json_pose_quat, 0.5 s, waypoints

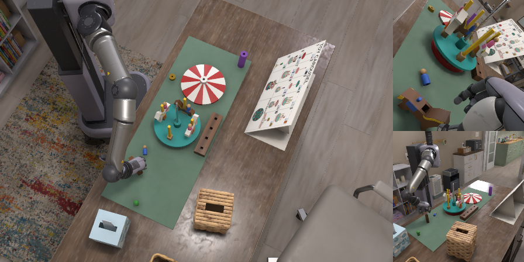R 177 -600 102, -3 4 -100, 87 49 0, 23, tips 13 14 105, 13 64 106, 6 37 62, -8 34 56. Base. Camera 318 -1050 1671, 6 35 -93, 100 -9 4
{"arm": {"position": [0.177, -0.600, 0.102], "rotation": [0.022, -0.506, -0.862, -0.013], "gripper": 0.023, "thumb": [0.013, 0.014, 0.105], "index": [0.013, 0.064, 0.106], "middle": [0.006, 0.037, 0.062], "ring": [-0.008, 0.034, 0.056]}, "base": [0.000, 0.000, 0.000]}

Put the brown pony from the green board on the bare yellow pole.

{"arm": {"position": [0.177, -0.599, 0.073], "rotation": [0.022, -0.507, -0.862, -0.013], "gripper": 0.011, "thumb": [0.013, 0.022, 0.105], "index": [0.013, 0.053, 0.106], "middle": [0.006, 0.037, 0.063], "ring": [-0.008, 0.034, 0.055]}}
